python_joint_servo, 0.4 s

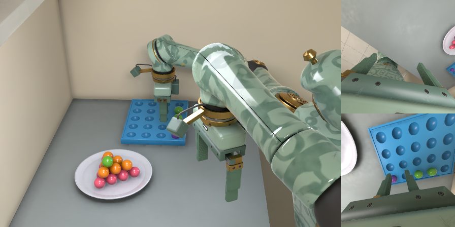R joints -43 67 83 108 144 -146 78, 316 -593 78, 1 0 -100, -42 -91 0, 36. L joints 149 1 -86 83 -91 121 -135, 407 -66 282, 0 0 -100, 0 -100 0, 110. Torso joints 153. Base. Camera 704 502 813, -30 -79 -53, -93 36 -1
right.servo_j([-0.755, 1.169, 1.457, 1.890, 2.507, -2.541, 1.360])
right.gripper.move(0.036)
left.servo_j([2.598, 0.010, -1.501, 1.450, -1.595, 2.113, -2.349])
left.gripper.move(0.110)
torso.move(0.153)
base.move(0.000, 0.000, 0.000)

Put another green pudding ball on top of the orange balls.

right.servo_j([-0.826, 1.022, 1.531, 1.830, 2.421, -2.513, 1.114])
left.servo_j([2.597, 0.010, -1.502, 1.450, -1.596, 2.112, -2.349])
